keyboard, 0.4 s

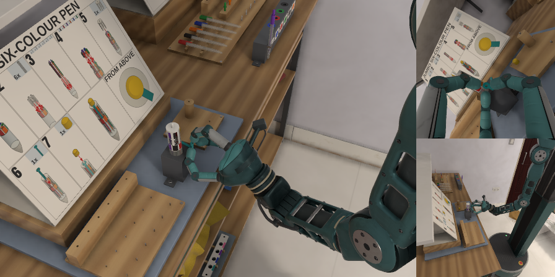R -33 661 614, -83 4 55, 8 100 4, 19, tips 0 -18 136, 15 9 137, -15 9 136. Base. Camera 760, 0 73 69, 100 0 0

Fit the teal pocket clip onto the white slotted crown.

> a2 w1 x3 thumb 0 3 0 index -3 -2 0 middle 2 -1 0
